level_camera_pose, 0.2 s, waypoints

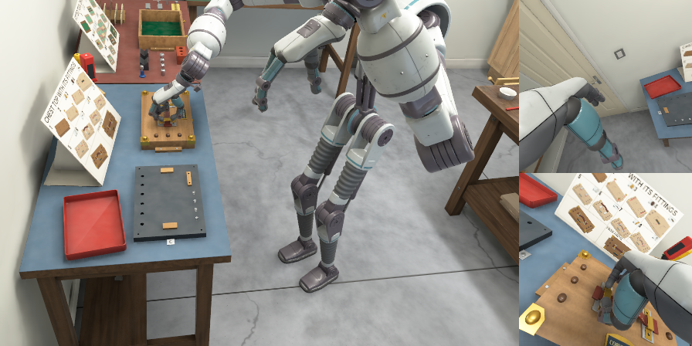R -261 1045 1533, 2 100 0, -98 2 -20, 12, tips 23 35 134, 26 79 136, 9 56 78. L 112 491 859, 0 100 0, 86 0 51, 119, tips 21 14 152, 30 -130 154, 6 -130 154. Base. Camera 1906, 6 64 77, 99 -10 0
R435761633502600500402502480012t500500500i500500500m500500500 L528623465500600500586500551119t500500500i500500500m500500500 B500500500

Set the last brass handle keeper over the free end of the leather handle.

R435762633502600500402502481000t500508496i501492497
